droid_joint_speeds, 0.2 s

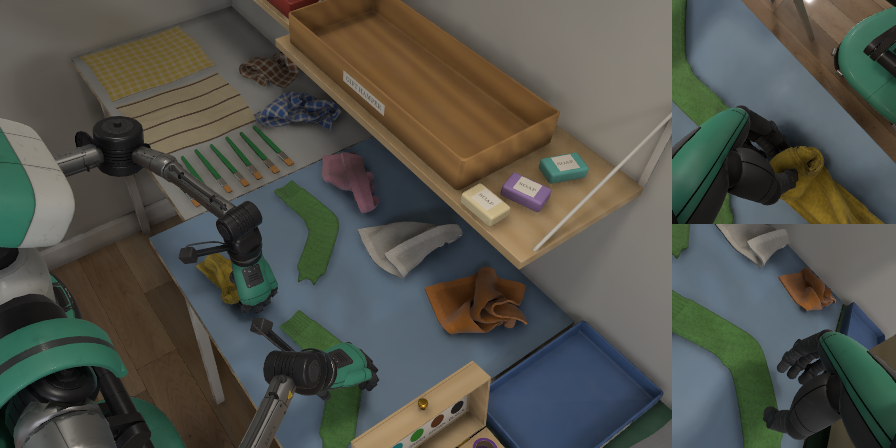R joints 68 96 -61 130 67 -52 37, 463 -326 83, 0 0 -100, 99 11 0, 42, tips 15 18 124, 21 75 125, 4 76 125, -13 76 122, -27 78 109. L joints 90 16 -85 96 79 -87 -18, 436 -29 30, 7 52 -85, 10 85 52, 12, tips 15 -35 123, 21 -62 125, 4 -61 125, -13 -58 122, -28 -60 109. Torso joints 172. Base. Camera 144 -751 1092, 39 54 -75, 82 -58 1

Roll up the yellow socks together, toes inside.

[0.00, 0.00, 0.00, 0.00, 0.00, 0.01, -0.01, 0.56, 0.000, 0.000, 0.000, 0.000, 0.000, 0.000, 0.000, 0.000, 0.000, 0.000, 0.000, 0.000, 0.000, 0.000, 0.000, -0.18, 0.37, 0.25, 0.26, 0.10, 0.34, -0.06, 1.00, 0.000, 0.000, 0.000, 0.000, 0.006, 0.003, 0.000, 0.000, 0.000, 0.000, 0.000, 0.000, 0.000, 0.000, 0.000, 0.000, 0.000, 0.000, 0.00]
